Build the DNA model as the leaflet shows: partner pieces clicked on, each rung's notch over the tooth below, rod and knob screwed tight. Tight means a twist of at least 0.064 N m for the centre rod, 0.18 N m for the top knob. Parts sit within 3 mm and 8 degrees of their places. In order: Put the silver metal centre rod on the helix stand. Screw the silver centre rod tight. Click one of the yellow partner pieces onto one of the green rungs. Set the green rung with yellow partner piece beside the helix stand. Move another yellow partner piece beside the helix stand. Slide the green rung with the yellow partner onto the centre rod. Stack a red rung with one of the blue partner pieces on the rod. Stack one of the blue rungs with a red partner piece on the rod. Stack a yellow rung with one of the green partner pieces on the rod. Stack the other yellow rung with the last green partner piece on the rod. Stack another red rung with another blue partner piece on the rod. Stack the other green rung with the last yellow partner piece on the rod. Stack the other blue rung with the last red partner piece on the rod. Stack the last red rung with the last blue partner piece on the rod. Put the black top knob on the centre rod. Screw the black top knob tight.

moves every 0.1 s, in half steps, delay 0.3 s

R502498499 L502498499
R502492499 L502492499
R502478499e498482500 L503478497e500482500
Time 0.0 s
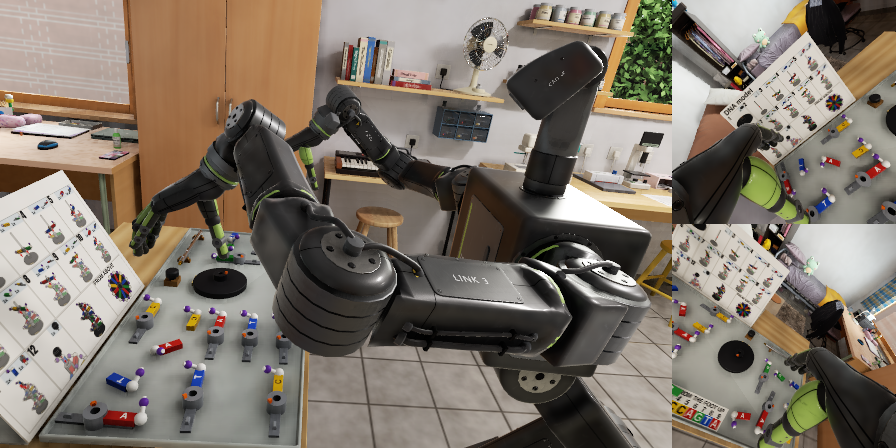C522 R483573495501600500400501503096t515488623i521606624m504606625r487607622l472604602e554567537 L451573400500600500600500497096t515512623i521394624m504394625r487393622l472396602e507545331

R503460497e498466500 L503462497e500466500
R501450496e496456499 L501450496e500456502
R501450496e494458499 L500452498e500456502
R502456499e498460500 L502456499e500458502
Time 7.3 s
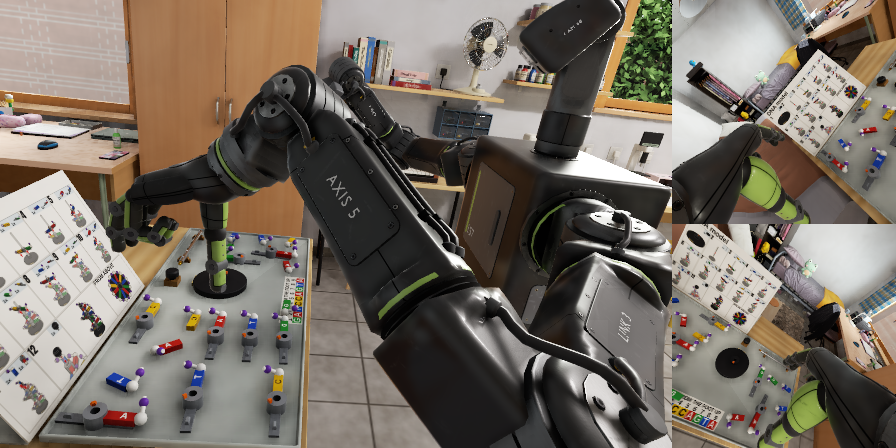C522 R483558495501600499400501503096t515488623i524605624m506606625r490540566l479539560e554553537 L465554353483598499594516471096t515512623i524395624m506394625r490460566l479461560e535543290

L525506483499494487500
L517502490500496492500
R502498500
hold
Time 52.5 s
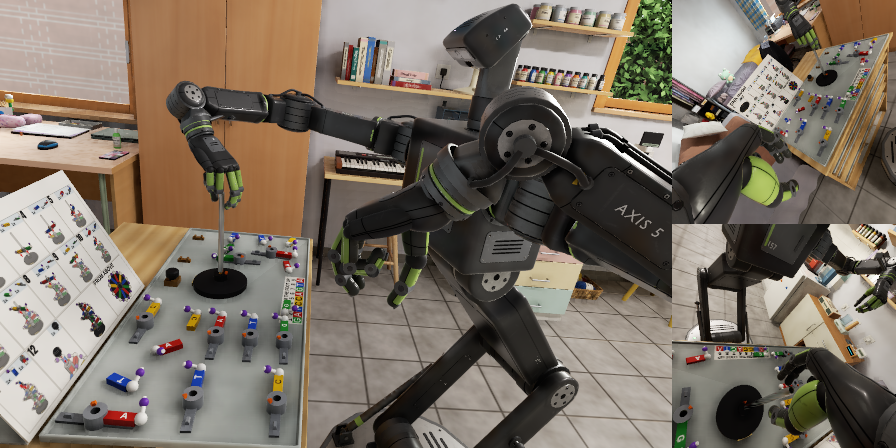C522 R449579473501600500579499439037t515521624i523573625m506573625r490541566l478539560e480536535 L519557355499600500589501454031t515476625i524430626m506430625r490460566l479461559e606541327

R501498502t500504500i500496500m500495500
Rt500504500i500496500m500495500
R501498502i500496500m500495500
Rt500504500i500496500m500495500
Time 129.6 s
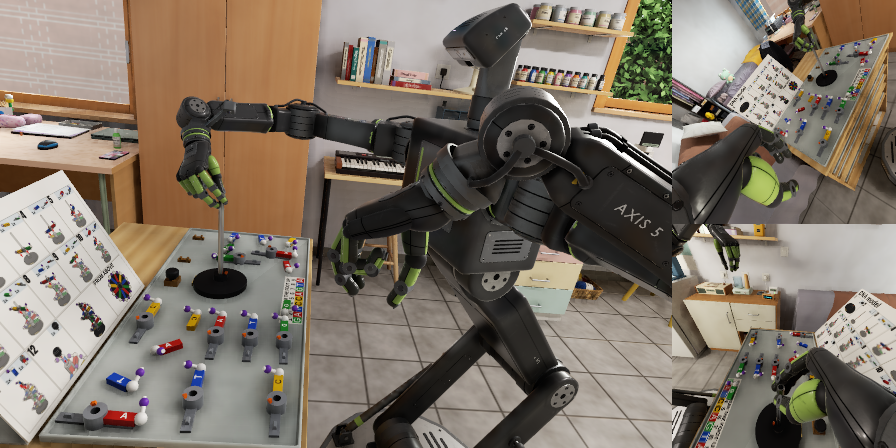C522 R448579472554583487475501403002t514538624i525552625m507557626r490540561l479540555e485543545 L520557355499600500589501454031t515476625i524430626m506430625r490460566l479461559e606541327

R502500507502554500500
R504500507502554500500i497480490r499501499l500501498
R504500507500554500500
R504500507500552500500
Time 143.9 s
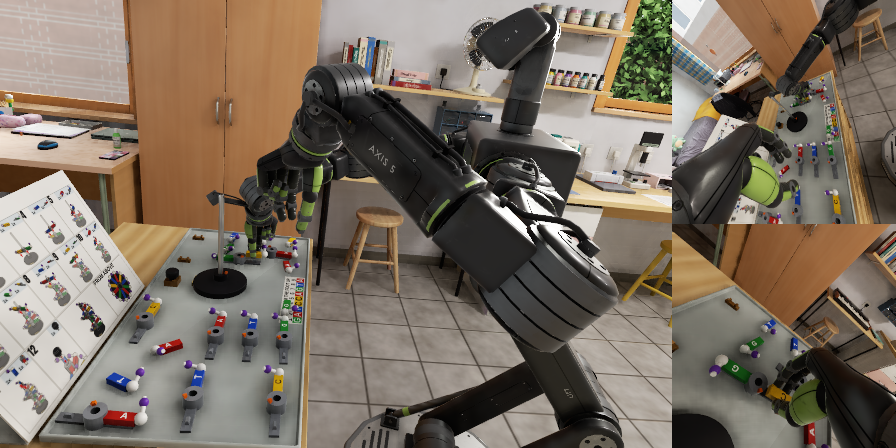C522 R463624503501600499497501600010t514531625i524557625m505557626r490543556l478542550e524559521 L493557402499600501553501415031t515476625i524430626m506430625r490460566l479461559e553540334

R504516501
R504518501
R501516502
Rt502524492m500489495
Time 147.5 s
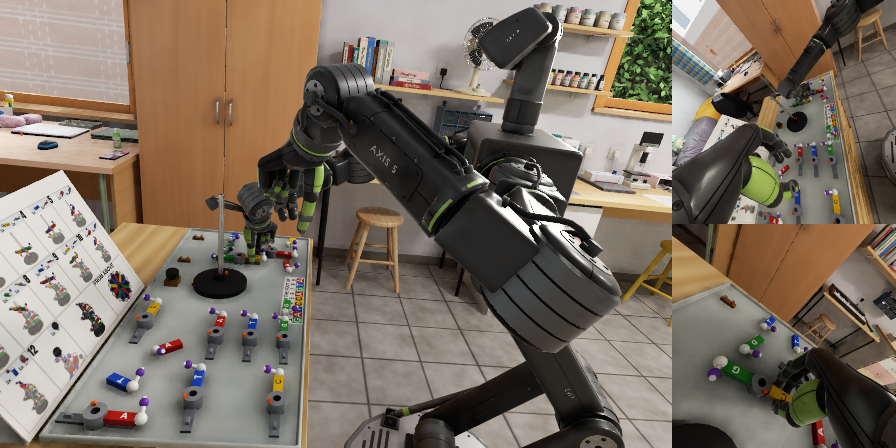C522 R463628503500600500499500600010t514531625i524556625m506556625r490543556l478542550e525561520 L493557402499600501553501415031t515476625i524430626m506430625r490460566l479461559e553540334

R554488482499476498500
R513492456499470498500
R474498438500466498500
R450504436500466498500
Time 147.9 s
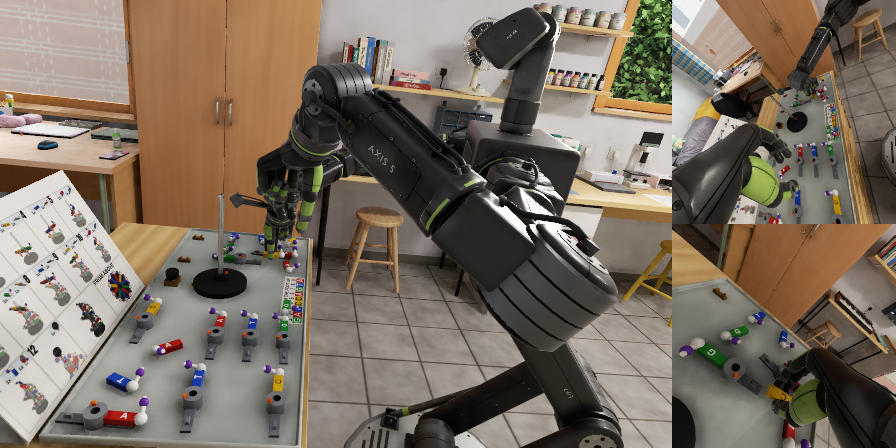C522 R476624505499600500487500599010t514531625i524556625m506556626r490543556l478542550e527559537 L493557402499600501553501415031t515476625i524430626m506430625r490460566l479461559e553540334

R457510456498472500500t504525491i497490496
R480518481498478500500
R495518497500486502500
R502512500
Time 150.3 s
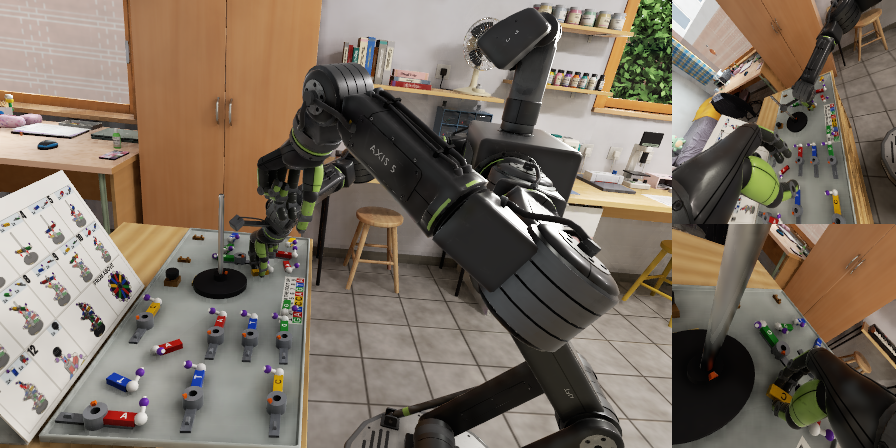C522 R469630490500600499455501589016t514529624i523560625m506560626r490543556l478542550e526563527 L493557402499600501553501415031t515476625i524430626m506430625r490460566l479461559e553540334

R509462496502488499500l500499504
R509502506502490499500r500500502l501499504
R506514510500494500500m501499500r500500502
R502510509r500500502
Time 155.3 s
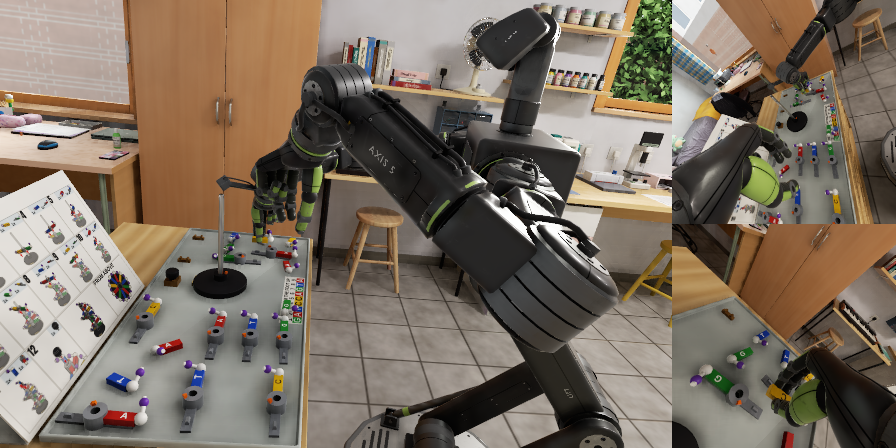C522 R464617506502600499485501599010t515531625i523557625m505556626r490541557l478541551e525556534 L492557401499600501553501415031t515476625i524430626m506430625r490460566l479461559e553540334

R507512506
R503504503500500502500
R502500500
hold
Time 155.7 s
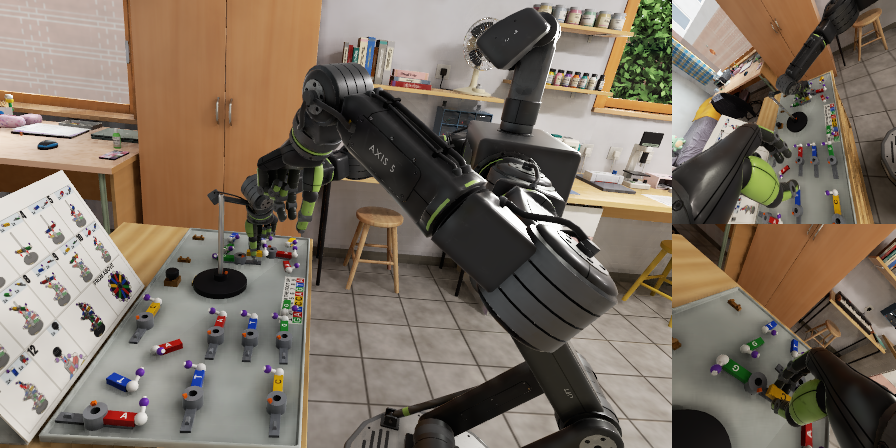C522 R463623503502600499491501600010t515531625i523557625m506556626r490542556l478542551e525560523 L493557402499600500553501415031t515476625i524430626m506430625r490460566l479461559e553540334

hold
R503496505500512500500
R502498507500522500500t500523492r500501500
R501502504
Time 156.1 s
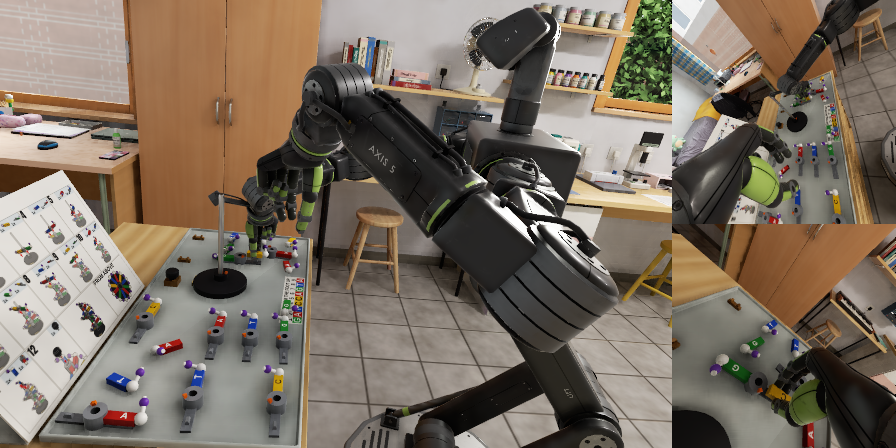C522 R463624503501600499491501600010t515531625i523557625m506556626r490542556l478542551e525561524 L493557402499600501553501415031t515476625i524430626m506430625r490460566l479461559e553540334

R502508500502504500500
R502514500
R503518503
R503518503
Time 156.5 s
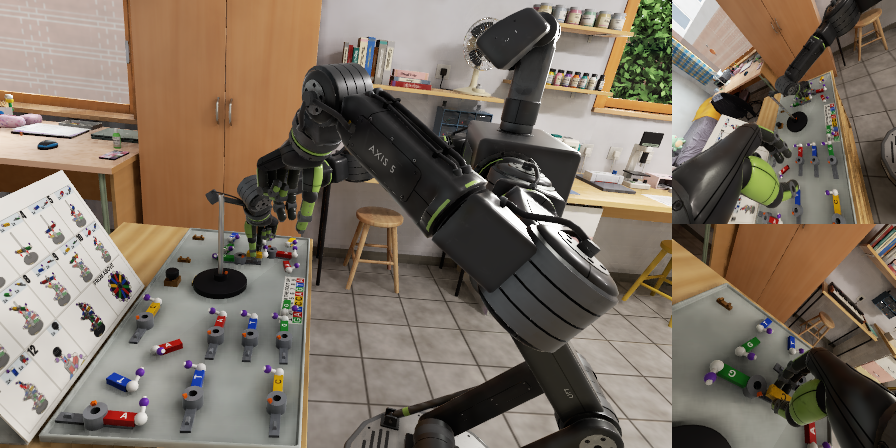C522 R463625504501600499501501600010t515531625i523557625m506556626r490543556l478542551e525561521 L493557402499600501553501415031t515476625i524430626m506430625r490460566l479461559e553540334

R502514500
R504514501
hold
hold
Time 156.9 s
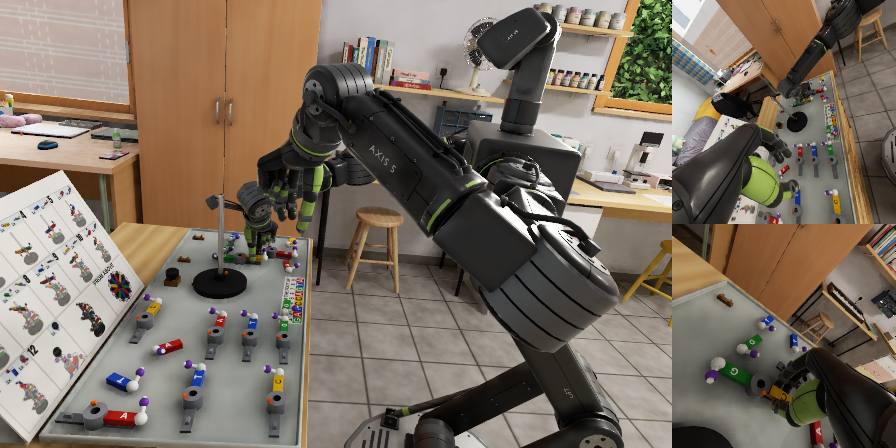C522 R463628504501600500502500600010t515531625i523557625m506556625r490543556l478542551e525563519 L493557402499600501553501415031t515476625i524430626m506430625r490460566l479461559e553540334

R506488499
R512456501
R525438498498500500500e495470538
R532442494e496470534
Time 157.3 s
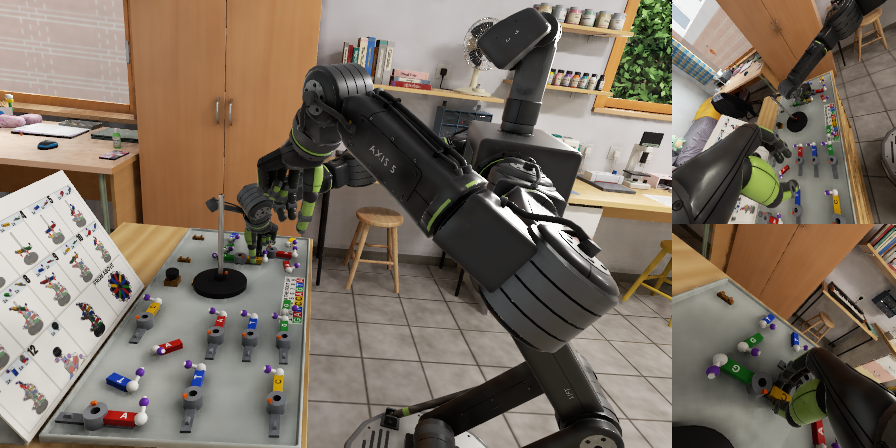C522 R463629504501600500502500600010t514531625i523556625m506556626r490543556l478542551e525564519 L493557402499600501553501415031t515476625i524430626m506430625r490460566l479461559e553540334

R499478494
R466518496
R473532502
R494528509500500500500
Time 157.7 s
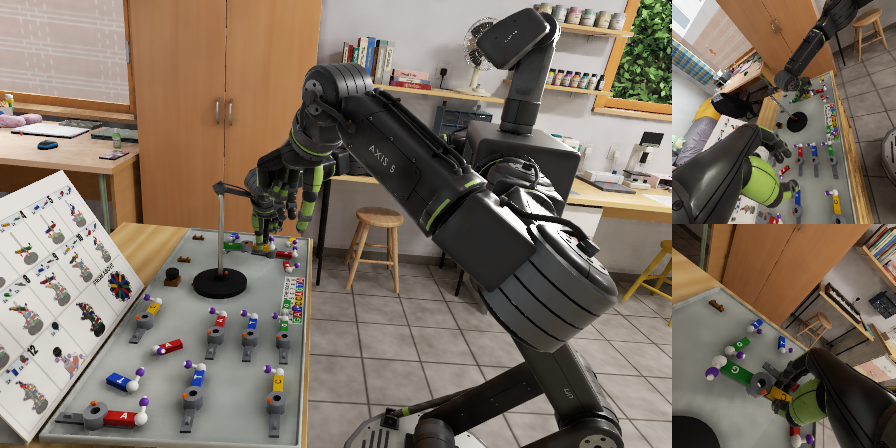C522 R467618503501600499501501600010t514531625i523556625m506556626r490543556l478542551e525559526 L493557402499600501553501415031t515476625i524430626m506430625r490460566l479461559e553540334

R505520512
R508510510
R505502503
hold
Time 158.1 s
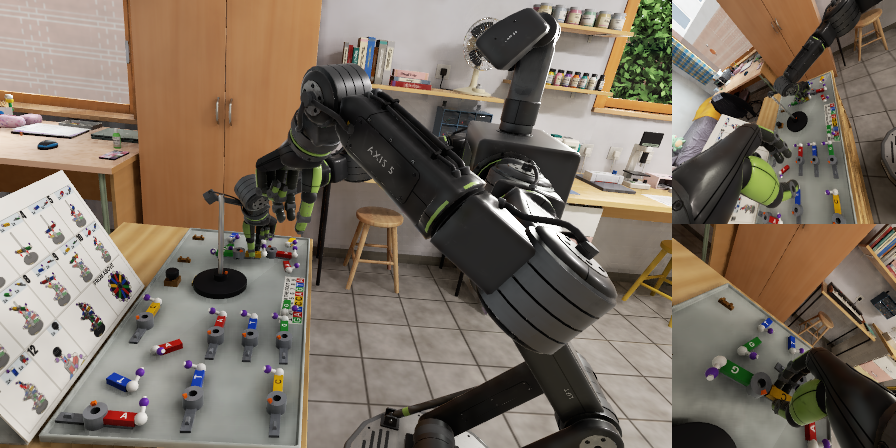C522 R462625503502600499502501600010t514531625i523556625m506556626r490543556l478542551e524561519 L492557401499600501553501415031t515476625i524430626m506430625r490460566l479461559e553540334

hold
hold
hold
R501494506500506502500
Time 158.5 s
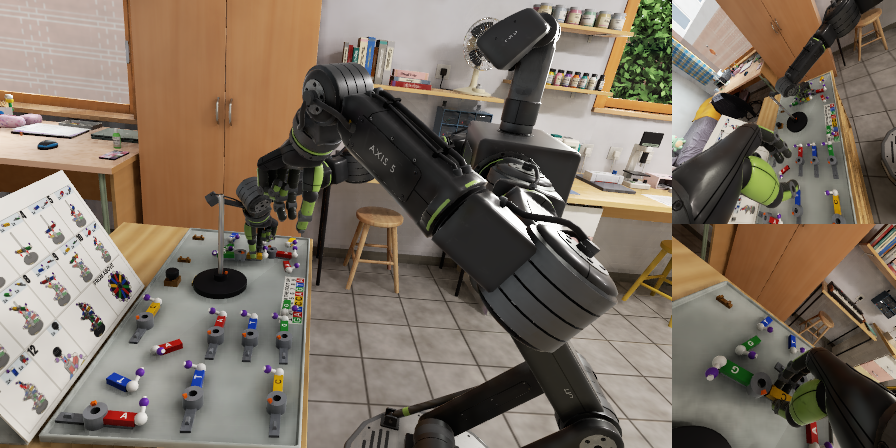C522 R463626504502600499502501600010t514531625i523556625m506556626r490543556l478542551e525562520 L493557402499600501553501415031t515476625i524430626m506430625r490460566l479461559e553540334

R500490508500510502500
R501494504
R501504502
R501514502
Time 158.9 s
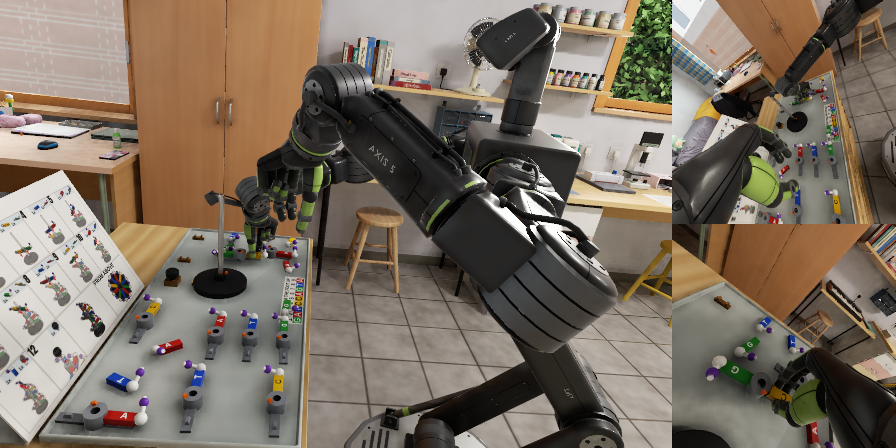C522 R462625504501600499505501600010t514531625i523556625m506556626r490543556l478542551e525562519 L493557402499600501553501415031t515476625i524430626m506430625r490460566l479461559e553540334

R501518502t502524491
R504518501
R504516501
hold
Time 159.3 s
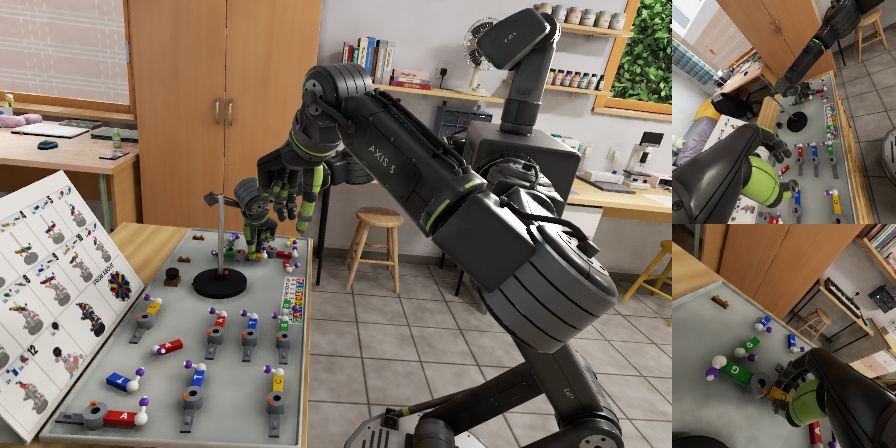C522 R462627504501600499506501600010t514531625i523556625m506556626r490543556l478542551e525562518 L493557402499600501553501415031t515476625i524430626m506430625r490460566l479461559e553540334

hold
hold
R506486501500498500500
R514464501500494500500
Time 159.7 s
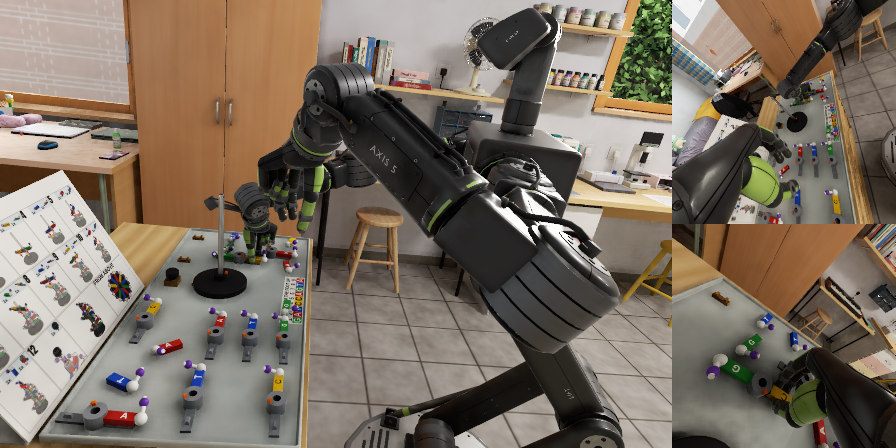C522 R462629504501600499506501600010t514531625i523556625m506556626r490543556l478542551e525564517 L493557402499600501553501415031t515476625i524430626m506430625r490460566l479461559e553540334

R534448502500488500500
R555442503498484500500e502466583
R564442499498480500500e504446577
R569446488500474500500e504448559
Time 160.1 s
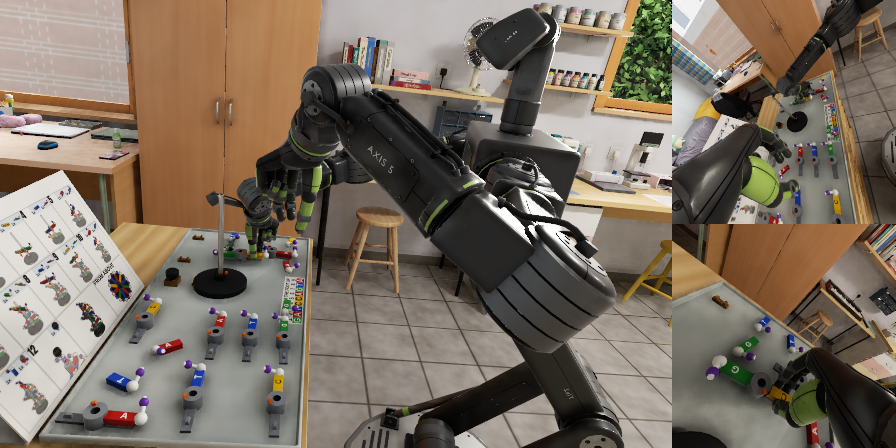C522 R464625504501600499503501600010t514531625i523557625m506556626r490543556l478542551e525562521 L492557402499600501553501415031t515476625i524430626m506430625r490460566l479461559e553540334

R550464471500470498500
R500502451500470498500
R459532440500470500500
R453544447500470500500
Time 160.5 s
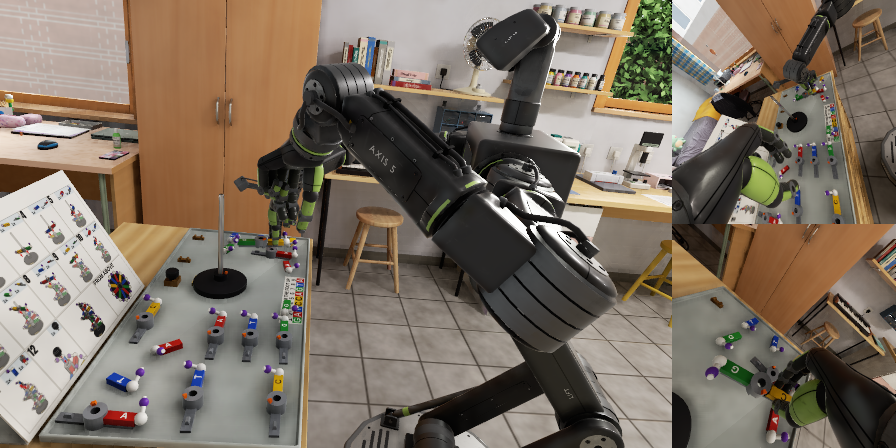C522 R477613503500600499485501599010t514531625i523557625m506556626r490543556l478542551e526553538 L493557402499600501553501415031t515476625i524430626m506430625r490460566l479461559e553541334

R464542464500472500500
R482534483500478500500e503530480
R495524497498486501500
R500516500498492501500
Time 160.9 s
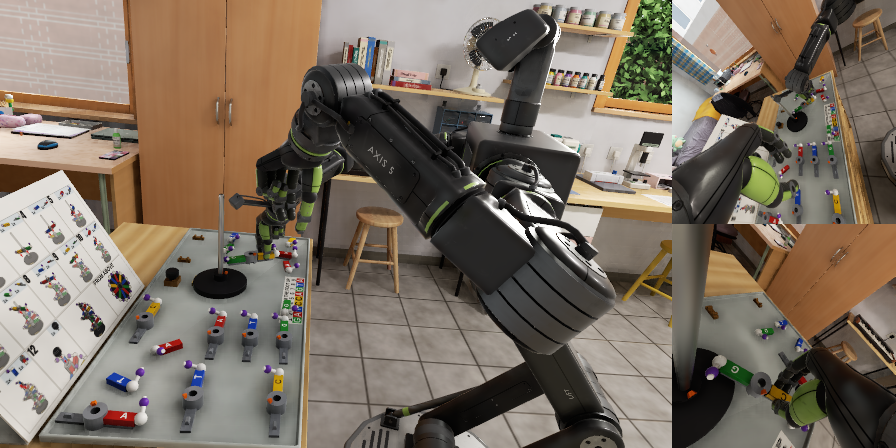C522 R470620491501600500463501593010t514531625i523557625m506556626r490543556l478542551e524555529 L492557401499600501553501415031t515476625i524430626m506430625r490460566l479461559e553541334

R502508500
R502502499
hold
Rt501523492i499488495
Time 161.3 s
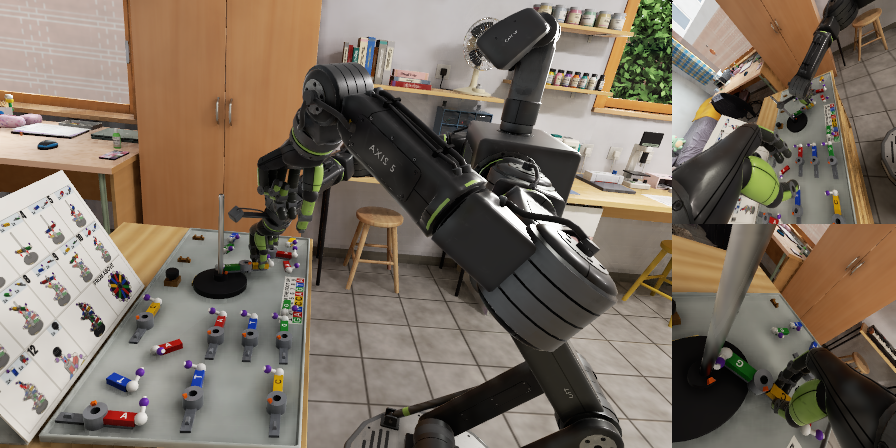C522 R469625490501600499455502589010t515532624i523557625m506556626r490543556l478542551e525560528 L493557402499600500553501415031t515476625i524430626m506430625r490460566l479461559e553540334

hold
R501502502
R502514500e505524495
R502524500e506534491
R502524500
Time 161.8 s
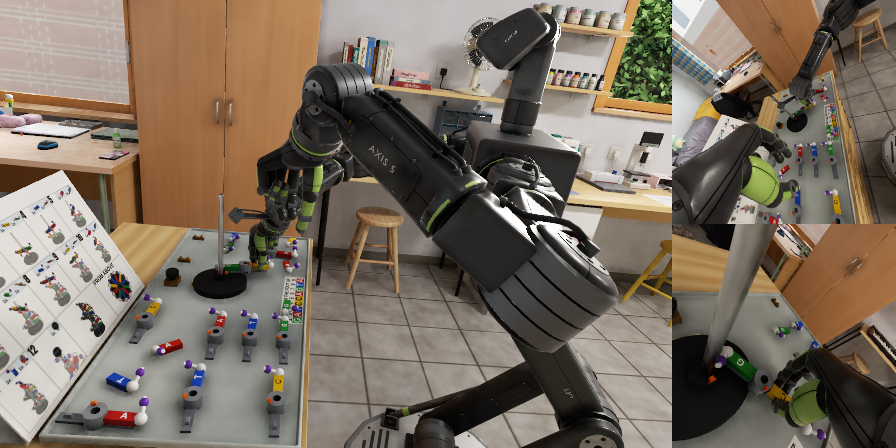C522 R469626490501600499455501589010t516531625i524558625m506556626r490543556l478542551e525560527 L493557402499600501553501415031t515476625i524430626m506430625r490460566l479461559e553540334

R504522501
hold
Rt502524492i497490497
hold
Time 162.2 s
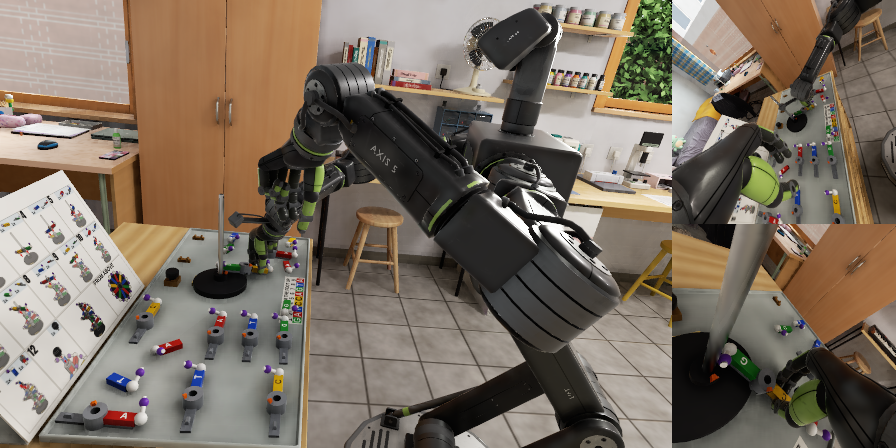C522 R468628489500600499455501589010t515531625i524557625m507556626r490543556l478542551e526564527 L493557402499600501553501415031t515476625i524430626m506430625r490460566l479461559e553540334

hold
R502518500500502498500t501515496i499494498m499493497
R502518500500504498500t500503499i500499499m500499499
R502518500500504498500t500498500i501502500m500502500
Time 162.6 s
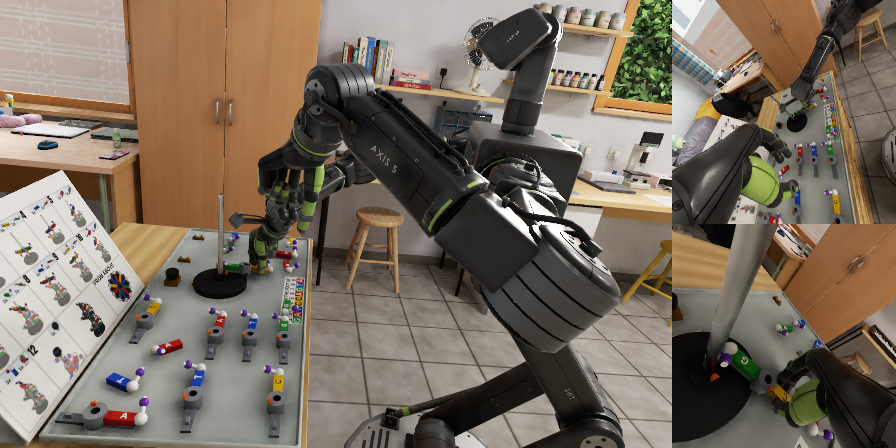C522 R468629489500600499455501589010t515531625i523557625m506556626r490543556l478542551e526564527 L493557402499600501553501415031t515476625i524430626m506430625r490460566l479461559e553540334

R502512500t501496500i501504500m500504500
R501484502500498500500t501493500i500508500m500511500r500499501l500499501
R504460501500494500500t501489500i500511500m500515500r500498504
R507438496500492500500t500495500i500508500m500510500l500499504
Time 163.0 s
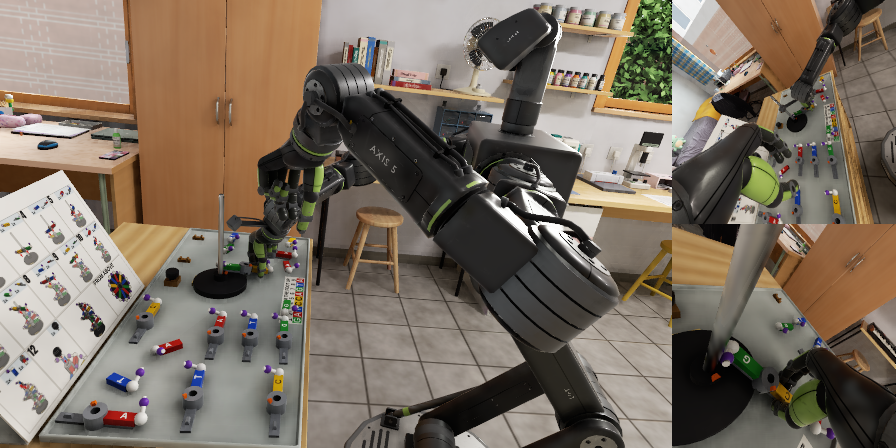C522 R468630489501600499457501590013t514530624i524559625m506558625r490543556l478542551e526565526 L493557402499600501553501415031t515476625i524430626m506430625r490460566l479461559e553540334

R511436488500488500500t500499500m500503500r500499507l501499504
R511468497500488500500t500502500l501499506
R508506508500488498500t500502500r500500504
R505516512r500500502l500499504
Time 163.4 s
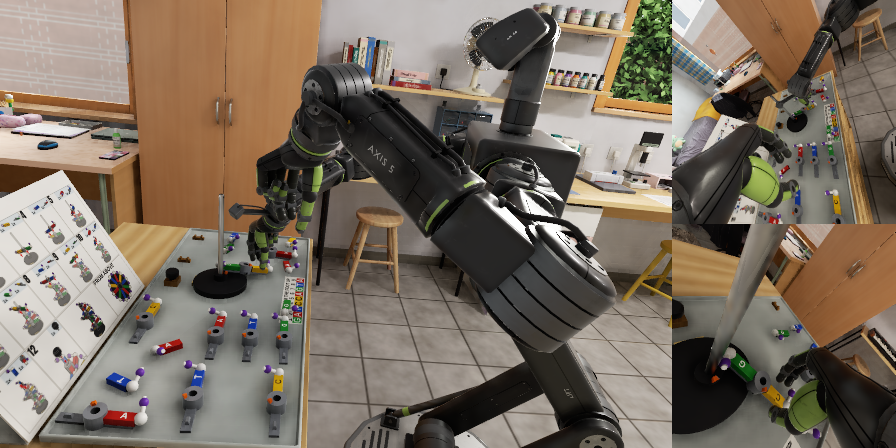C522 R469621488501600499452501588034t515521624i524569625m506571625r490541560l478540553e525561528 L493557402499600501553501415031t515476625i524430626m506430625r490460566l479461559e553540334

R504510509r500500502l500500502
R503504505l500500501
hold
hold
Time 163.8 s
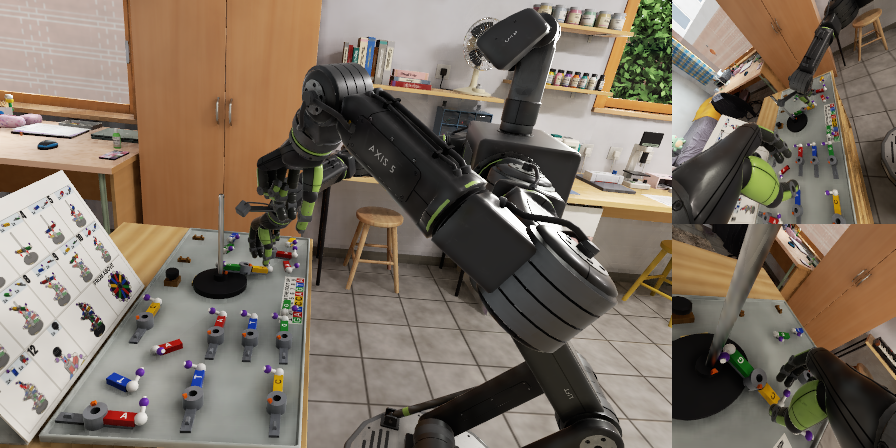C522 R470621489502600499446502584031t515523625i524569625m506570625r490541565l479539559e526560531 L493557402499600501553501415031t515476625i524430626m506430625r490460566l479461559e553540334

hold
R502480500500506500500t500505500i500496500m500495500
R504462501500512502500e494478492
R504456499501516502500t500505500i500496500m500495500
R502460499501518502500t500505500i500496500m500495500
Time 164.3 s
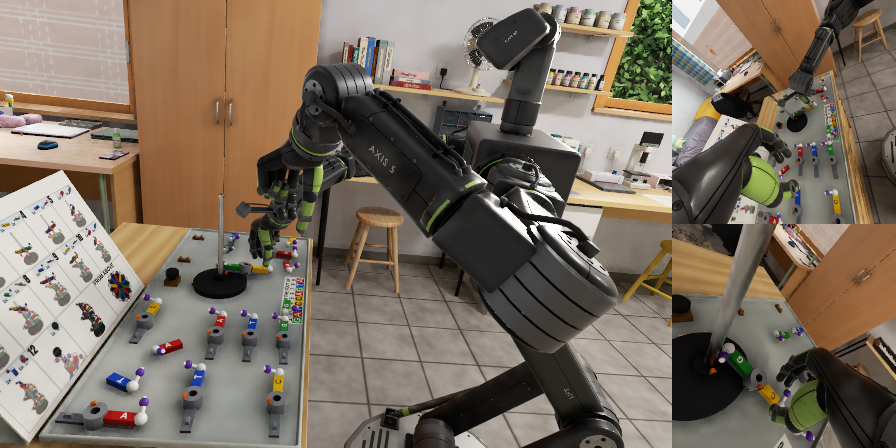C522 R470622489502600499446502584031t515523625i524569625m506570625r490541566l479539559e526561531 L493557402499600501553501415031t515476625i524430626m506430625r490460566l479461559e553540334

R502482500500516502500t500504500i500496500m500495500
R501506502500510500500t500504500i500496500m500494500
R501514502500504500500t499505500i500496500m500494500
R502508500t499505500i500496500m500495500
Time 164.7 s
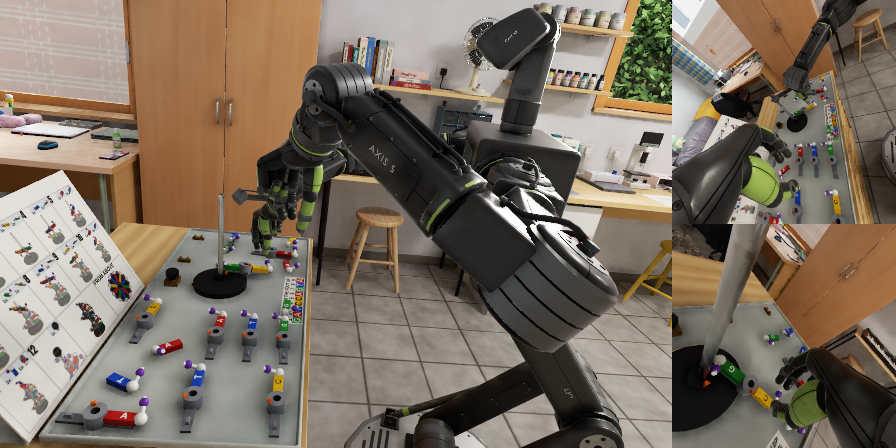C522 R470614489501600500456500590020t515529625i524565625m506564626r490541566l479539559e525557529 L493557402499600501553501415031t515476625i524430626m506430625r490460566l479461559e553540334

R504504501t500505500i500496500
Rt500502499i499499500m500498499
R501498502t501508497i499496499m500496498r500500498l500500499
Rt500503499i500499500m500498499r500499500l501500500
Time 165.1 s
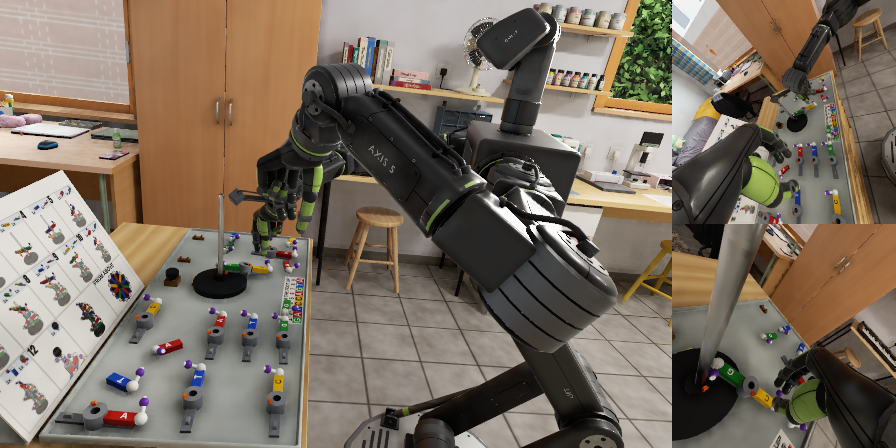C522 R470615489501600500460500592008t515535625i524559625m506557626r490541566l479539559e525558528 L493557402499600501553501415031t515476625i524430626m506430625r490460566l479461559e553540334

Rt501508498i499496499m500497499r500500498l500500499
Rt501512496i499494498m499495498r500500497l501500497
R503506503500502500500t501513495i499494497m499494497
R503522503t499494502i501501501m500503501r500500502l500500502
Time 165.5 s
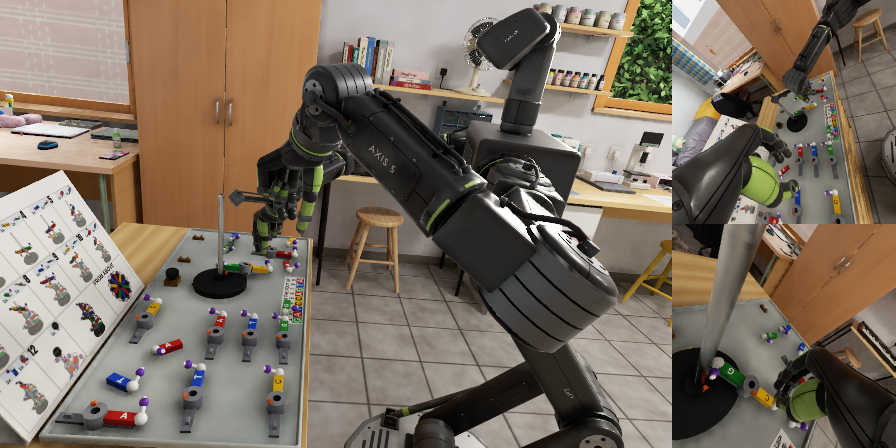C522 R470616489500600500460500592000t516542623i523556625m506553624r490540565l479539559e525558528 L493557402499600501553501415031t515476625i524430626m506430625r490460566l479461559e553540334

R501530502498502500500r500500502l500500502
R502528500r500500502
R502526500500500500500r500500501l500500501
R502524499
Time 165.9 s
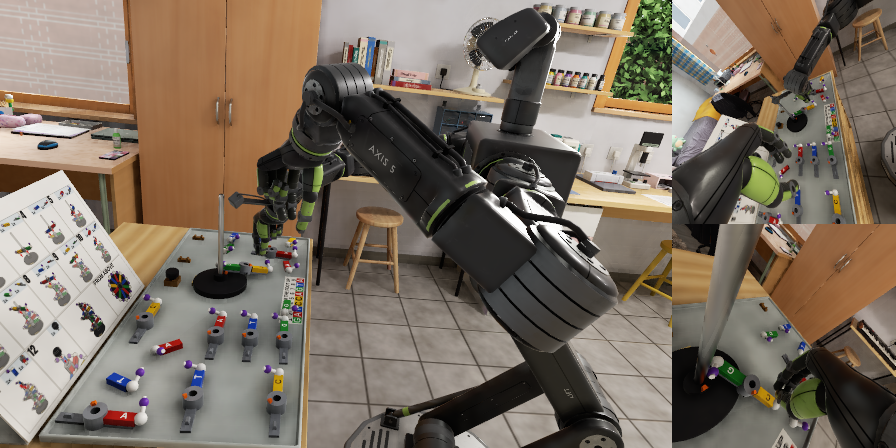C522 R470617489501600500461500592000t516545622i523554624m505552624r490540563l479539556e525560528 L493557402499600501553501415031t515476625i524430626m506430625r490460566l479461559e553540334

R498520500
R492512500
R489514495
R485518494
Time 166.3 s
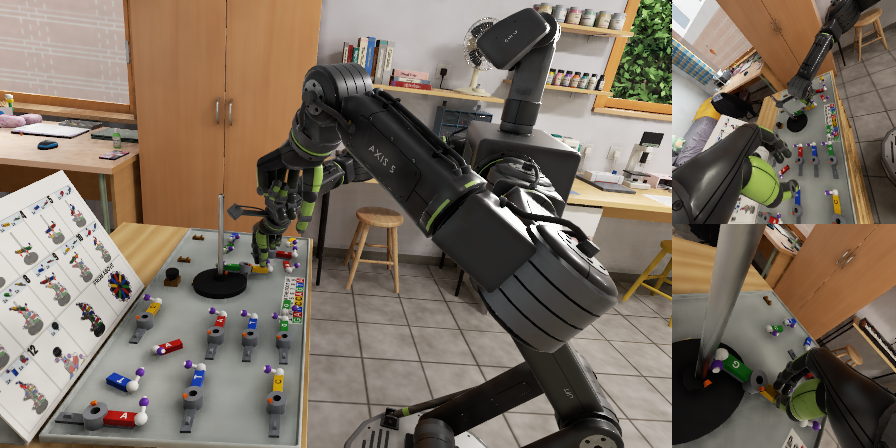C522 R470624489501600499462501592002t515539624i524555625m506555625r490540566l479539559e526563526 L493557402499600501553501415031t515476625i524430626m506430625r490460566l479461559e553540334

R489520495i501504501
R495520497i501505502
Ri502507503
Rt501501500i502508503
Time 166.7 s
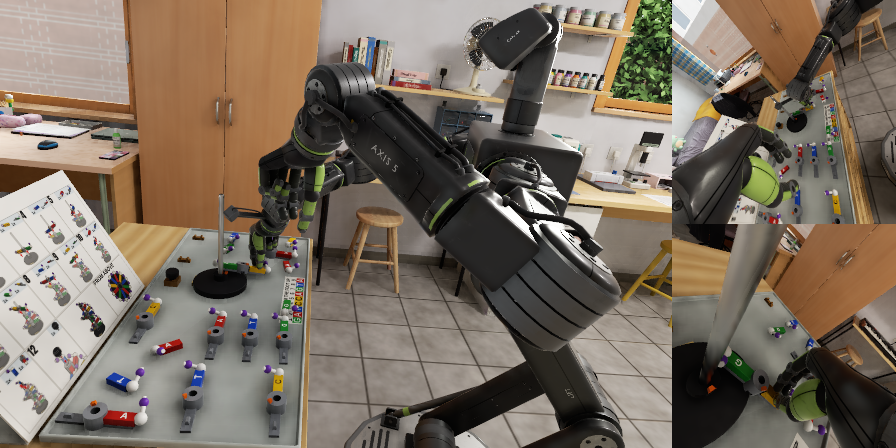C522 R467625489500600500462500593001t515537624i523552624m506555625r490540566l479539560e525563524 L493557402499600501553501415031t515476625i524430626m506430625r490460566l479461559e553540334

Ri503509503
Rt502502500i503510504
Ri503510504
R499510498t502488500i503523503m500513500
R497490497t502482499i504526502m500515500
